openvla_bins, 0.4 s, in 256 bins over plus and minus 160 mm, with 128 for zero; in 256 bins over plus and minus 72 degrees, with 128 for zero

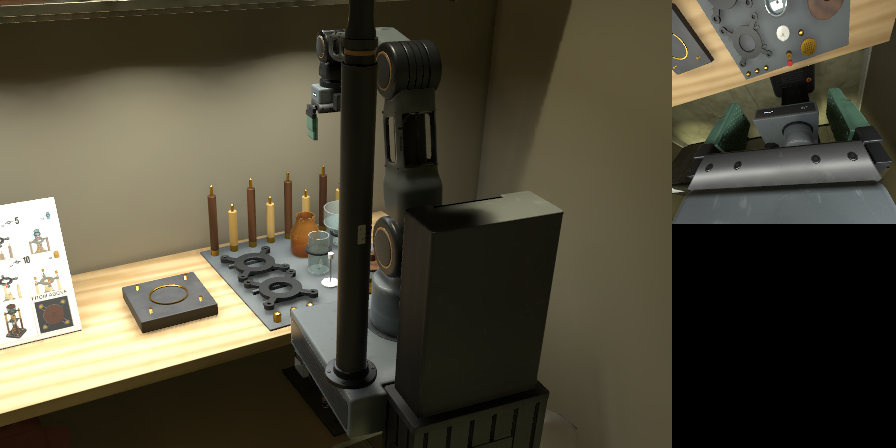R -3 -209 1619, -1 91 41, 93 -14 34, 94. Base. Camera 880, 2 -91 -41

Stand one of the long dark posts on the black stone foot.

128 128 128 128 128 128 255 152 129 140
